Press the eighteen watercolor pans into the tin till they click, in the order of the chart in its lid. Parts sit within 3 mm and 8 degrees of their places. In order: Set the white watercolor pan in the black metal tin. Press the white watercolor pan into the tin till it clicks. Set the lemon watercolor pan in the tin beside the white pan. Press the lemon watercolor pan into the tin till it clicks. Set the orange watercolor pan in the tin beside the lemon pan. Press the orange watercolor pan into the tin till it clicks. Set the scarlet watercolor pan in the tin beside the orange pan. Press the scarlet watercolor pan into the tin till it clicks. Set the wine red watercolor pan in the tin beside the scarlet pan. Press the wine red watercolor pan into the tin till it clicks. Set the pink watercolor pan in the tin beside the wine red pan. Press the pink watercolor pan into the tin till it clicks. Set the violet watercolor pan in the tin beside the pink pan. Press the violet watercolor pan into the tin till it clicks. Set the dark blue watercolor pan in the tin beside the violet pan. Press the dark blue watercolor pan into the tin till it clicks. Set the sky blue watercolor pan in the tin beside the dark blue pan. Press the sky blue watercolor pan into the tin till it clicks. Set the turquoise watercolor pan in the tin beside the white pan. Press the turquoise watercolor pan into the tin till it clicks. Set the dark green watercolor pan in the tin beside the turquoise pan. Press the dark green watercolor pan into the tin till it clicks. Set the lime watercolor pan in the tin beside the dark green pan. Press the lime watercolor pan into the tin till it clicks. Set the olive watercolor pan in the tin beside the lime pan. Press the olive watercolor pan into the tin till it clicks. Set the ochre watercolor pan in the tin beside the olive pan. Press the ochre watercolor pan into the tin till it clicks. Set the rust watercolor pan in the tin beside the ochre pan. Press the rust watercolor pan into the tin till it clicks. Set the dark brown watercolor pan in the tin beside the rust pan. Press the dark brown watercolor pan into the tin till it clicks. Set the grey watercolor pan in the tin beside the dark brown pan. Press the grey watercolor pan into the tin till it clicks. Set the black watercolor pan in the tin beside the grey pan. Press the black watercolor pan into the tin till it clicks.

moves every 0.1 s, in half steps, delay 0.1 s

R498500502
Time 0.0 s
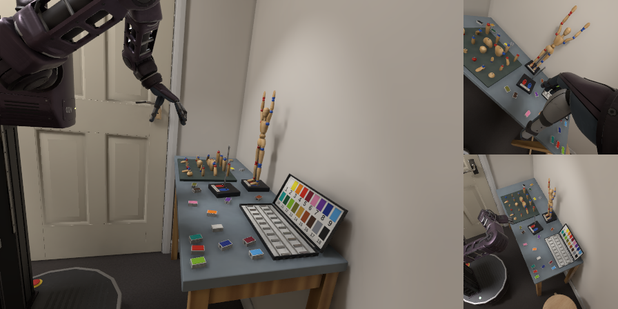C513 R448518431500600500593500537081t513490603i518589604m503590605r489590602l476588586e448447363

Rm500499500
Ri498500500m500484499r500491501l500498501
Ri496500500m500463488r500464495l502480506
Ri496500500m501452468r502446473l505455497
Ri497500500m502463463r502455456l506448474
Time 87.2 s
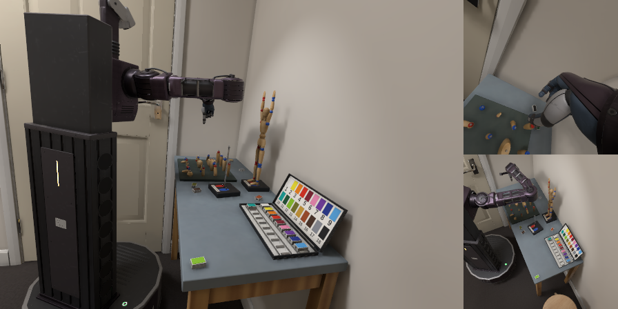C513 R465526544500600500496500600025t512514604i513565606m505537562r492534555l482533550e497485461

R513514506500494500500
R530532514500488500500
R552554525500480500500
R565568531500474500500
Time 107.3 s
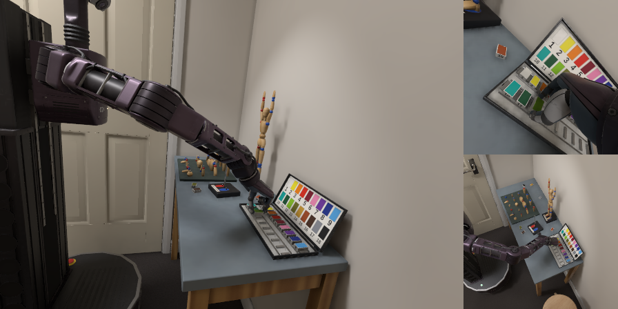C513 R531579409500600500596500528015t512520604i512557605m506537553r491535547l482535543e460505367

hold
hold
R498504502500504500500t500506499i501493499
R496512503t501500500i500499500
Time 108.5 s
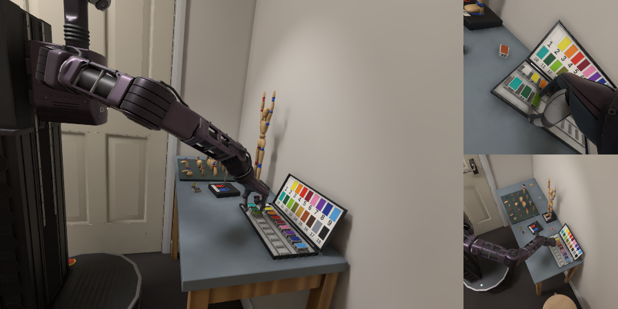C513 R526577407500600500597500526026t512513604i512566606m506537559r491534551l482533546e458504362

R490524499500500500500r500500502l501500501
R492534499l500500501e501514506
R490546497i500499500r500500502l500500501e501518510
R492548497l500500501
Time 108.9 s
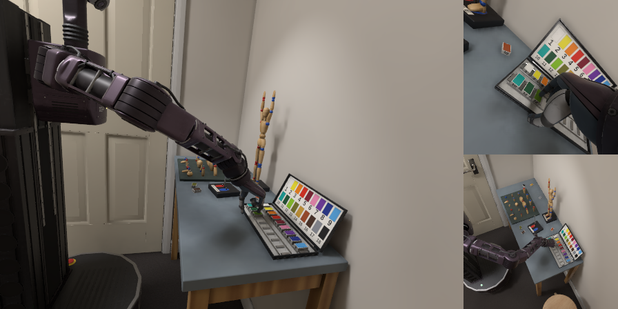C513 R524579407503600501597497525026t513513604i512567605m506536562r491534553l482533548e457505360

R496518499r500500502l500500501
R498486500l500500501
R494476511497492508500i502496501l500500501
R479472525499484504500i501497500
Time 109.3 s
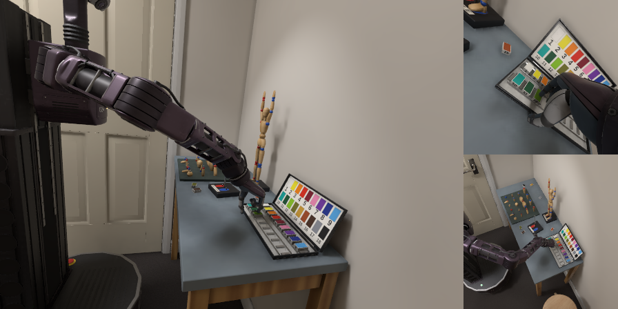C513 R524578407501600501597499526025t513513604i512566605m506536562r491534555l482533549e456505360

R459478538498474502500i500499500l501500501
R450484546498466500500i499501500
R447488550500462500500
R445492552500462500500i500501500e499484496
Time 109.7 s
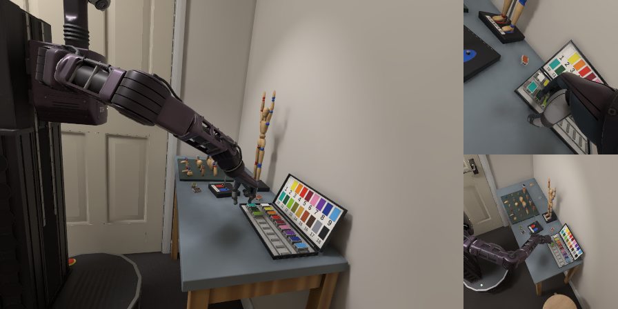C513 R517574414501600500590499544025t513513604i513565606m506536562r491534555l482533550e456502358

R443494555500460502500
R445494554500460502500
R445494554500460500500
R445494552500462500500
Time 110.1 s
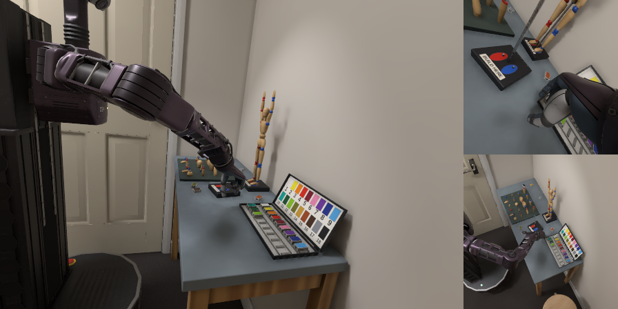C513 R506573425500600500575500566025t513513604i513565606m506536562r491534555l482533550e456499358

R445494552500462500500
R445496552500462500500
R443498555500460500500
R445500554500460500500e516486530
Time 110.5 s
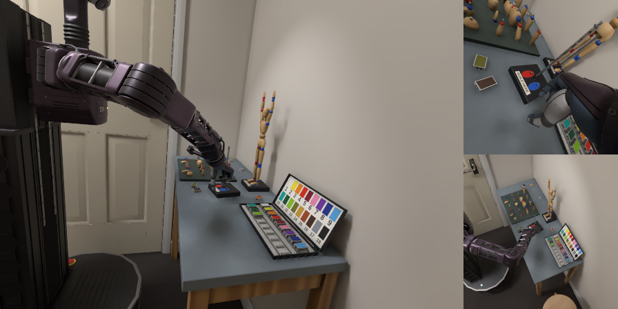C513 R495572435501600500555500584025t513513604i513565606m506536562r491534555l482533550e458498360

R445504554500462502500
R445506552500462502500
R445506552500462500500
R445508552500460500500
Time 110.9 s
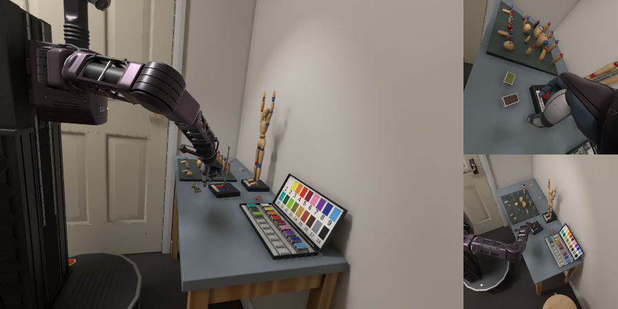C513 R484573445500600500530500595025t513513604i513565606m506536562r491534555l482533550e461496367

R445510554500460500500
R447512552500462500500
R456512543500470500500
R468510531500478500500
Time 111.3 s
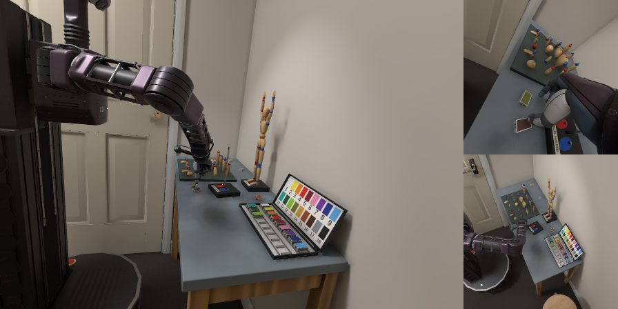C513 R473575455500600500504500600025t513513604i513565606m506536562r491534555l482533550e464496375

R482514517
R493520507e501510510
R498516500e501506506
hold
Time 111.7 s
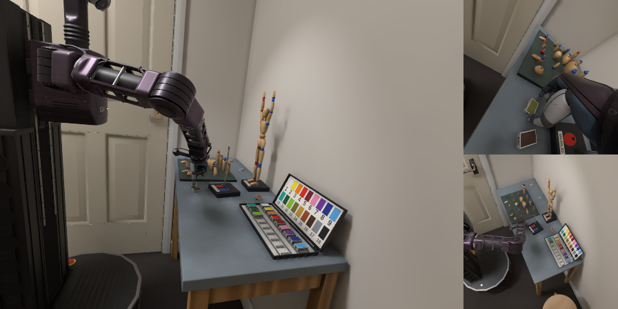C513 R471579458500600500497500600025t513513604i513565606m506536562r491534555l482533550e465498379

hold
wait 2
R498510500t500505500i500494500
R496518501
R496518501t500505500i500494500
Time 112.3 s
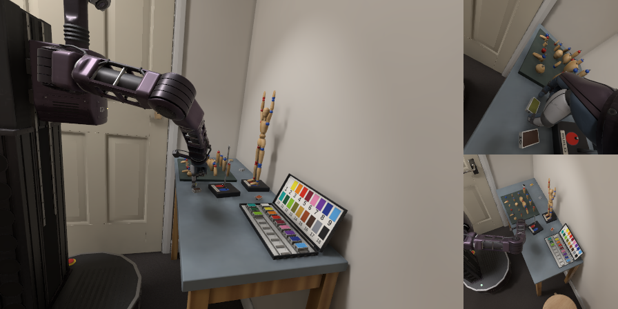C513 R471580458500600500497500600022t513515604i513563606m506536562r491534555l482533550e465499380

R498510500t500504500i500494500
Rt500504500i500494500
R498498500t500501500i500499500
R498484500t500504499i500495498
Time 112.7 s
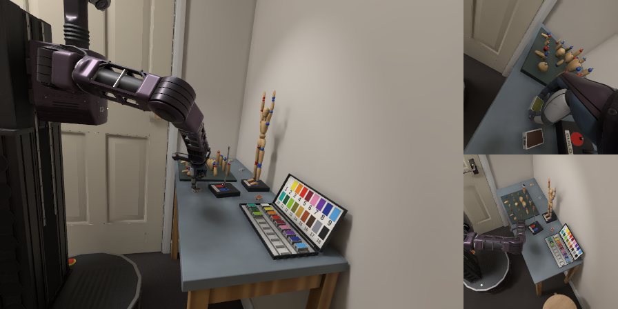C513 R470582458500600500497500600016t513518605i513558606m506536562r491534555l482533550e465501380

R500470500t500509498i501490497m500500498r500500498l500500498
R511462490500506500500t501512497i502487496m500500497
R523464478500514500500t501512497r500500497
R539470462500526500500t501513497i502488497m500500497l501500498
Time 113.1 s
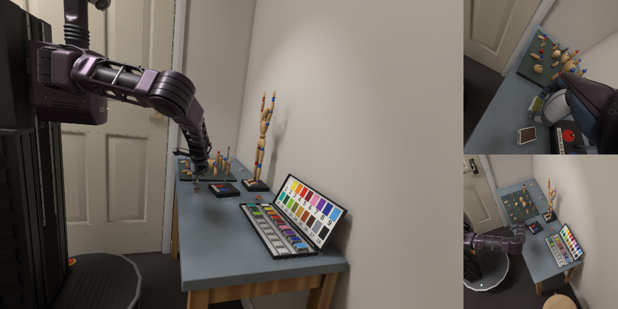C513 R472577456500600500500500600015t512519604i513557605m506536560r491534554l482533548e464498378

R549474450500534500500m500500497r500500498e487478455
R556484443500538500500r500500498l501500498e485480454
R560490443500538500500
R561496445500538500500m500500497r500500498l500500498
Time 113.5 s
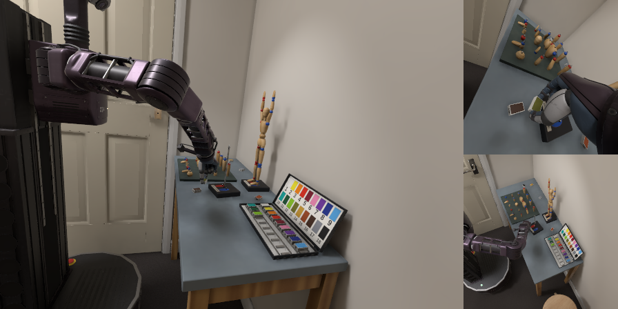C513 R482572446500600500523500597015t512519604i513557605m506536557r492534551l483533546e462494370

R563498444500538500500
R563500444500540500500
R561500447500538498500m500501498r500501498l500501498
R559502445498538498500
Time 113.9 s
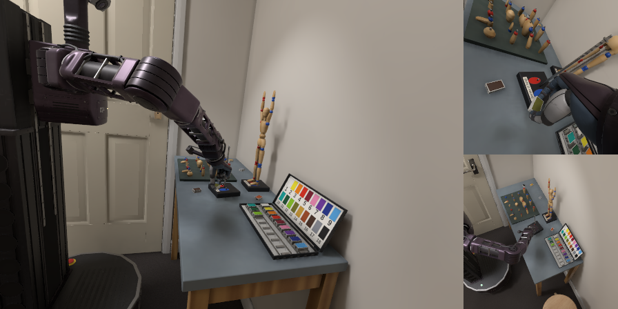C513 R495572435500600501548500588015t512519604i513557605m506536554r492534550l482533545e460494363

R561504445498538500500
R561502447500538500500
R561504445500538500500r500501499l500501500e495502493
R558502443500538498500
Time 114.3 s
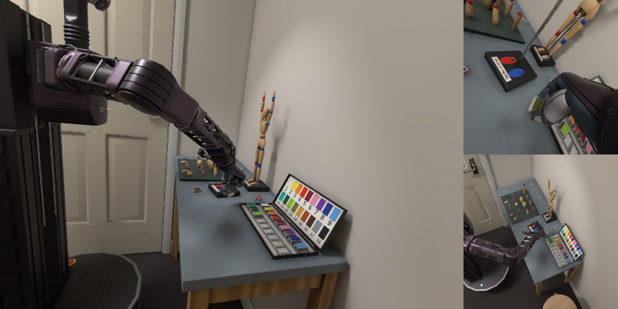C513 R508573424499600501569500572016t512519604i513557605m506537553r492535548l482534543e458496360

R561502445500538498500
R561502445500540498500
R561502445498538500500
R558506443498538500500
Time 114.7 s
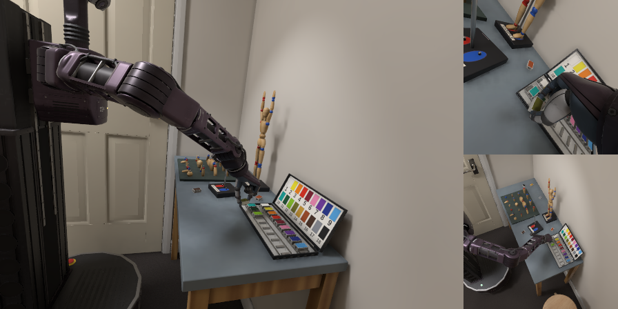C513 R520574413500600501586500551016t512519604i513557605m506537553r492535548l482535543e458497360

R557508447500538498500
R546512457500532498500
R534512471500522498500
R518516483
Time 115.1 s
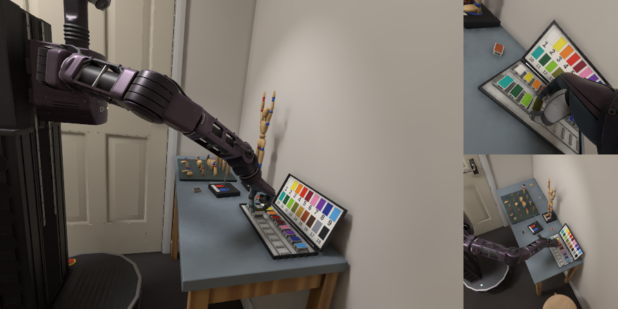C513 R531576403500600501595500530016t512519604i513557605m506537553r492535548l482535543e459500363

R505518495
R498512500
hold
hold
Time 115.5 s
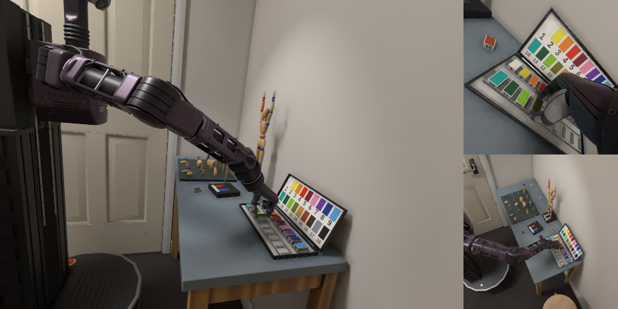C513 R533579402500600501596500527016t512519604i513557605m506537553r492535548l482535543e459503365

hold
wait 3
R498508502500502500500t501506499i501494499e503498508
R498514502500504500500t499500500i500499500
R499512504500504500500t500498500i500502500
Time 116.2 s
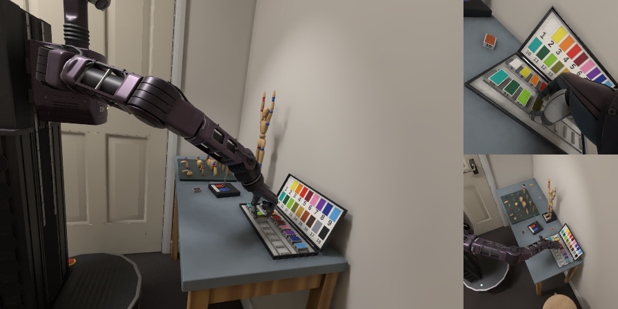C513 R533580402500600500596500527016t513519604i513557605m506537553r492535548l482535543e460503366

R498502502t500496500i500504500
R496486501t500494500i500507500m500499502r500500501l500500501
R492474499i500507500m500500505r500500503l500499503
R473476494t500498500i500504500m500499506r500499503
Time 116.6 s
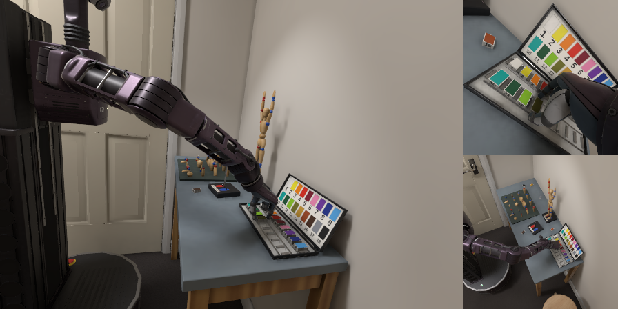C513 R533580402500600501597500525023t512514604i513562605m506537554r492535548l482535544e460503366

R458486490m500499506r500497504l500498504
R463500493m500500505r500498503l500500503
R479510497r500499503
R490524499r500500502l501500501
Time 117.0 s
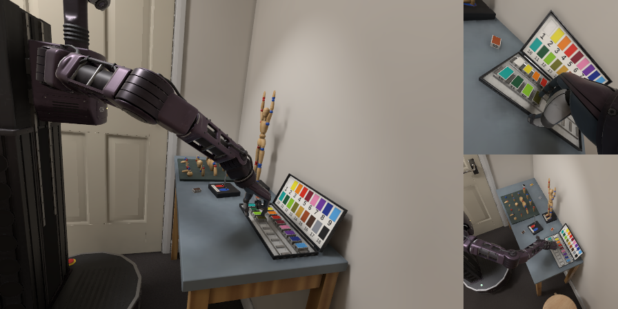C513 R527578401501600501597499525025t512513604i513565605m506536561r492533553l482533548e457500360

R492534499r500501503l501499502
R490546497
R489548495
R496518499
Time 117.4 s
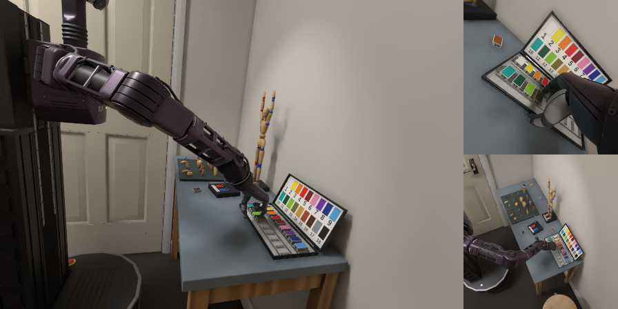C513 R526579401504600502597496525026t512513604i512566604m506537562r492534555l482533550e457503359

R498486498e504474497
R493466493495506509500
R479448483497510505500
R461432471498516502500
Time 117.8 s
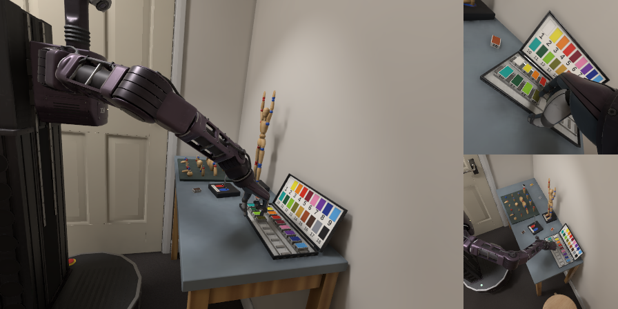C513 R525576399501600500597499523025t512513604i513565605m506537562r492534556l482533550e456500358

R450420463500522500500
R447414457500524500500
R445412455500524502500
R447414455500524502500
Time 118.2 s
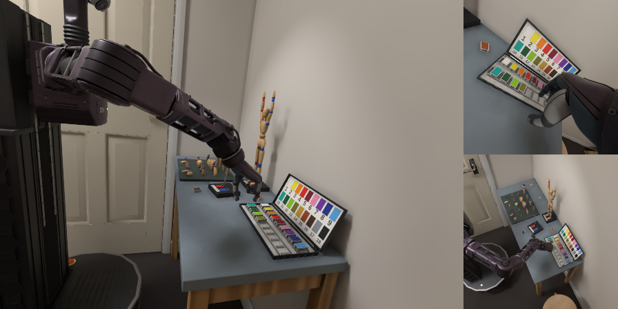C513 R516560391501600500600499509025t512513604i513565605m506537562r492534556l482533550e449493346

R447414455500524502500e447468453
R447412455500524500500
R445412457500524500500
R445412455500526502500
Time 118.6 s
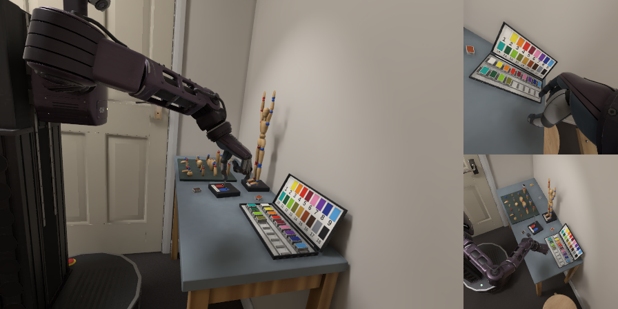C513 R506543382501600500600499492025t512513604i513565605m506537562r492534556l482533550e438487335

R449418457498524502500
R461436467498518502500
R473458480498512500500
R486478490
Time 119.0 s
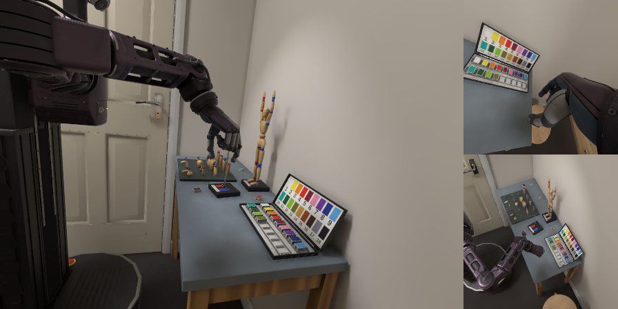C513 R497529374501600500598500478025t512513604i513565605m506537562r492534556l482533550e428486329

hold
hold
hold
hold
hold
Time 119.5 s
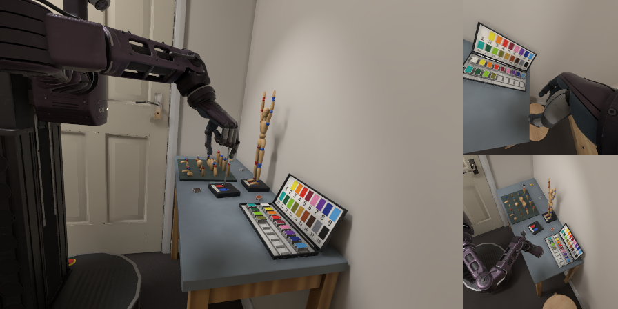C513 R496527373500600500597499477025t512513604i513565605m506537562r492534556l482533550e427486328

R501500504
hold
hold
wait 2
B502503506
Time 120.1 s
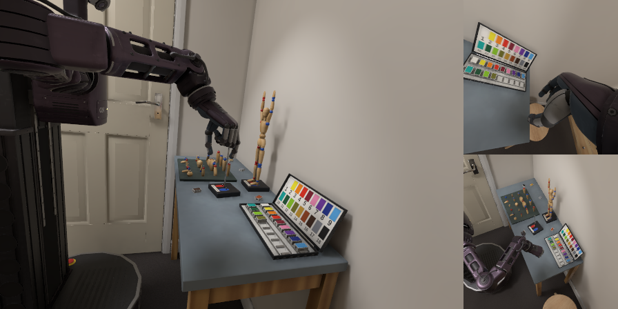C513 R496527373500600500597499477025t512513604i513565605m506537562r492534556l482533550e427486328

B505508516
B509514528
B512519540
B515524550
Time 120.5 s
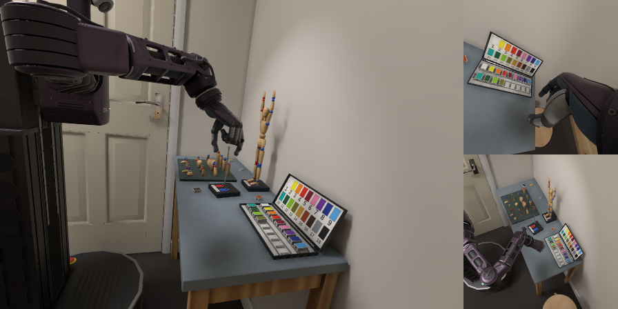C513 R500527385501600500598499482025t512513604i513565605m506537562r492534556l482533550e433486335

B517529560
B519533567
B520536573
B521539577
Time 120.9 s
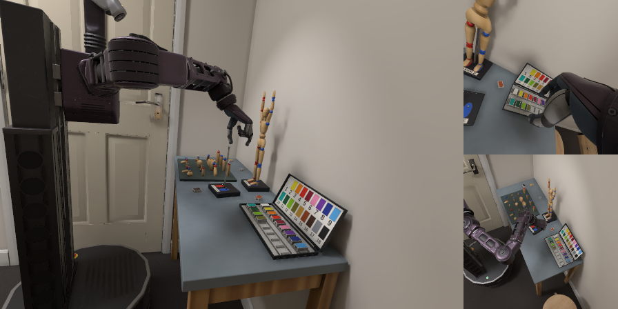C513 R510527426500600500600500500025t512513604i513565605m506537562r492534556l482533550e451486361

B522539579
B522540581
B522539580
B521538576
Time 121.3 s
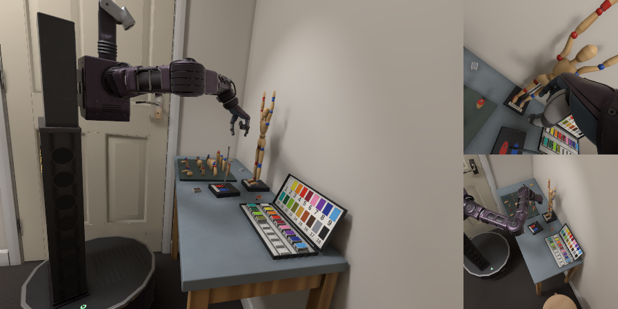C513 R510527479500600500597500524025t512513604i513565605m506537562r492534556l482533550e468486402

B521536572
B519532566
B516528558
B513523548
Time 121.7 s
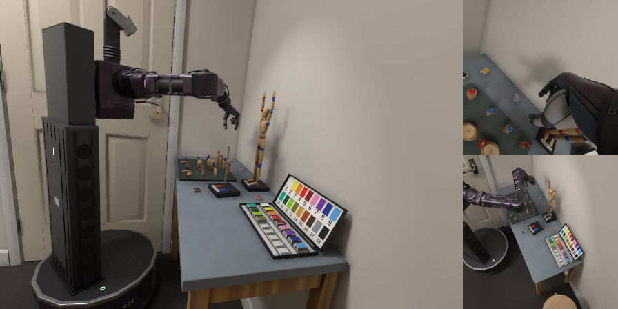C513 R500527526501600500590500543025t512513604i513565605m506537562r492534556l482533550e475486443

B511518537
B508513527
B505508516
hold
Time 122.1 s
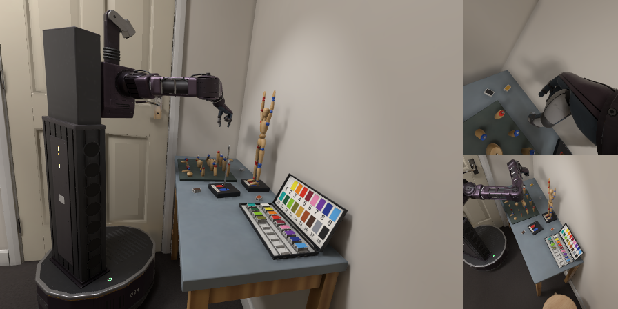C513 R492527547501600500585500552025t512513604i513565605m506537562r492534556l482533550e475486465

hold
hold
hold
R496498503500500500500
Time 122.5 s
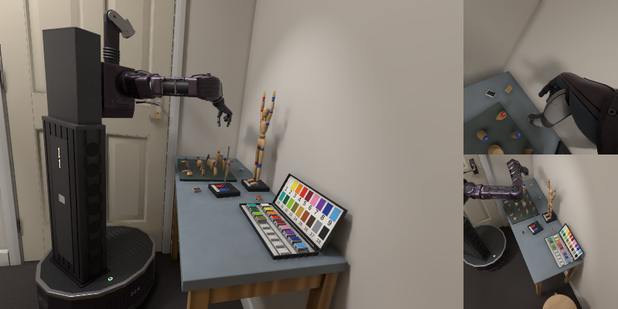C513 R492527547500600500585500552025t512513604i513565605m506537562r492534556l482533550e474486467

hold
R498500500
hold
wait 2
R504518512
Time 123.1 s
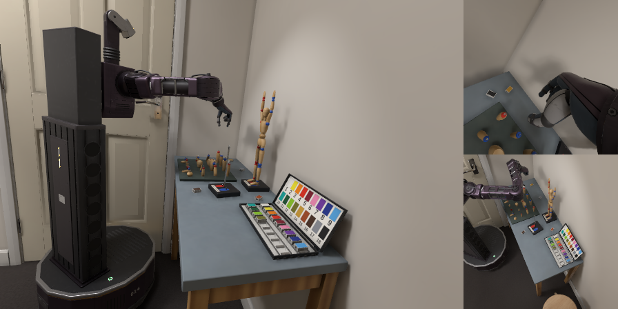C513 R491527548500600500585500552025t512513604i513565605m506537562r492534556l482533550e474486467

R511540523
R522568537
R529588548
R532596554500502500500
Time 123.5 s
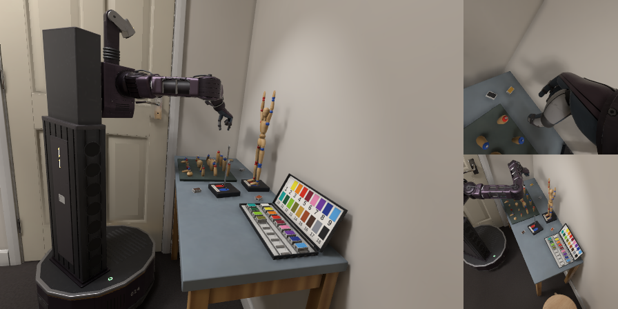C513 R494534552500600500585500552025t512513604i513565605m506537562r492534556l482533550e476487471

R532600556
R532598556e507522576
R532600554e502528581
R532598554e498534583
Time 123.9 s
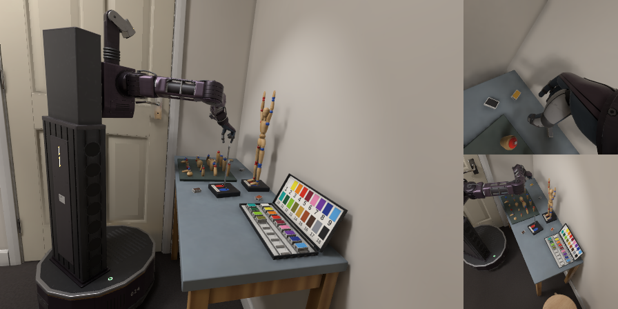C513 R500554563500600499586501552025t512513604i513565605m506537562r492534556l482533550e477490485

R532596552502502498500e492540584
R524576543e490538570
R516556530e491536548
R509538517e492526529
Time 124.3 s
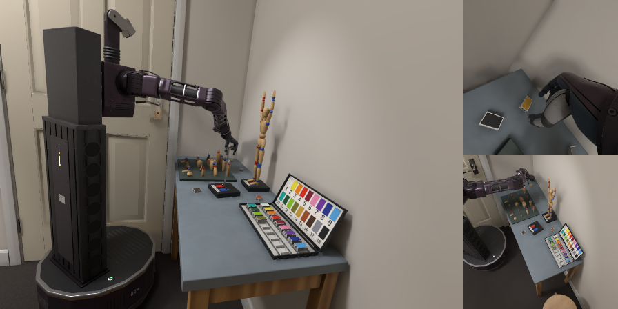C513 R506573573500600500586500551025t512513604i513565605m506537562r492534556l482533550e476497501

R503524506
R500512500
hold
R498500500
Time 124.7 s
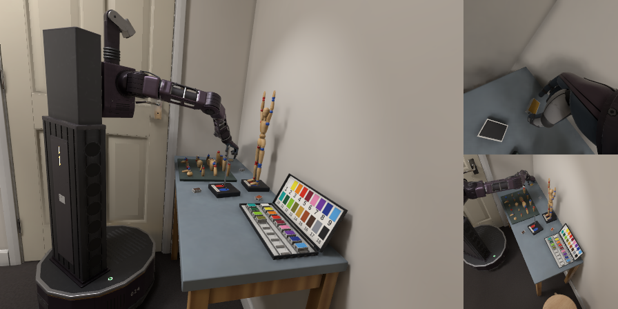C513 R508579575500600500586500551025t512513604i513565605m506537562r492534556l482533550e475501505

hold
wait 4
R498496498
hold
hold
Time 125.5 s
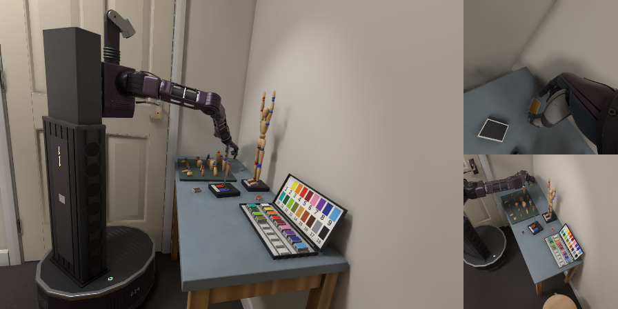C513 R508579575501600500586499551025t512513604i513565605m506537562r492534556l482533550e475501505

hold
R500510498t501505500i500495500
R501518496500498500500
R500518498t500505500i500495500
R500510498t500504500i500495500
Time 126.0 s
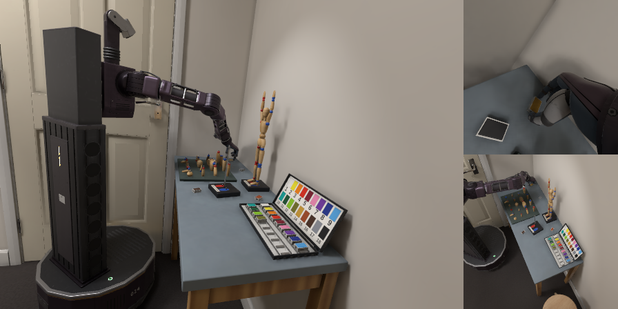C513 R508581574500600500586500551020t513517604i513561605m506537562r492534556l482533550e475502505

Rt500504500i500495500
R498496498i500495500
R498482498i500496499r500500499
R497468496t500507499i501492498m500500498r500500498l500500498
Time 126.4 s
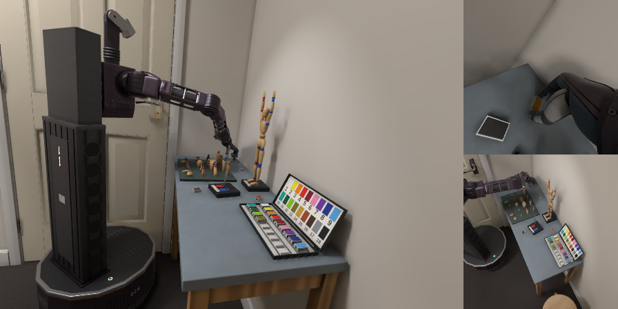C513 R508582574500600500586500552017t513519605i513558606m506537562r492534556l482533550e474503506

R495460482t501512497i502488496m500500497
R491458463500498500500i502489497r500500497
R489448435t501514497i501488497m500500497l501500498
R486438415500496500500m500500497r500500498
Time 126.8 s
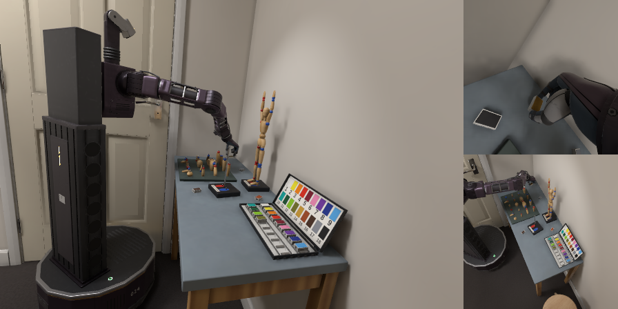C513 R507574569501600500585499552015t513519604i513557605m506537559r492534553l482533548e476499500

R482432406500496500500r500500498l501500498
R480432406500494500500m500500497r500500498l500500498
R478432406
R478432404498494502500i502487497m500500498r500500498l500500498
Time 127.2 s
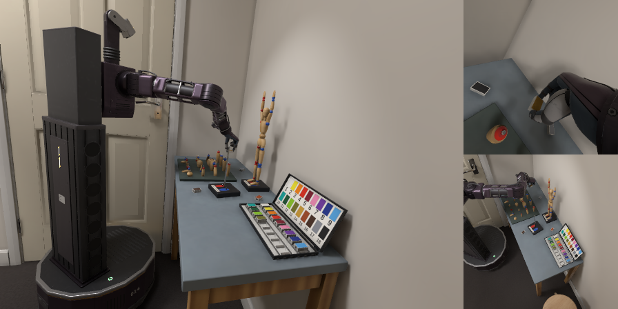C513 R505561551501600501584499555015t513520604i512558605m506537556r492534551l483533546e477493478

R478432406t500512497m500500498r500500498
R478432406498494500500
R478434404e444516395
R478434404500494500500m500501499r499501499l500501499e440524404
